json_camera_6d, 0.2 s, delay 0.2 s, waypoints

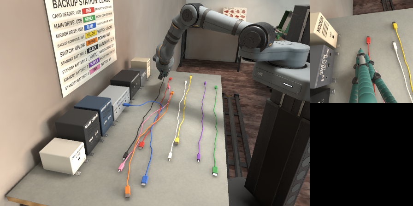R 60 -183 1434, 3 26 96, 89 -45 9, 13. Base. Camera 552, 1 -89 -45
{"arm": {"position": [0.060, -0.183, 1.434], "rotation": [-0.456, -0.856, 0.245, 0.890, -0.447, 0.095], "gripper": 0.013}, "base": [0.000, 0.000, 0.000]}

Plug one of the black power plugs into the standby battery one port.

{"arm": {"position": [0.070, -0.191, 1.393], "rotation": [-0.618, -0.780, 0.098, 0.763, -0.565, 0.315], "gripper": 0.000}, "base": [0.000, -0.001, -0.001]}
